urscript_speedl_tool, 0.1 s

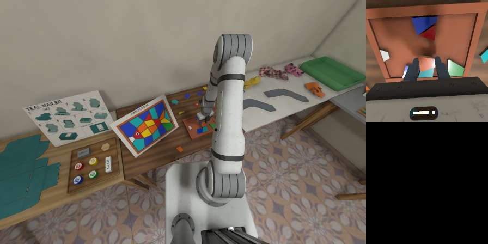R 152 764 513, 0 100 0, 91 0 41, 35. Base. Camera 820, 0 83 56, 100 0 0

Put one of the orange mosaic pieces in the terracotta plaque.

speedl(in_tool([0.000, 0.000, 0.000, 0.00, 0.00, 0.00]), a=5)
rq_move(182)
set_base([0.000, 0.000, 0.00])
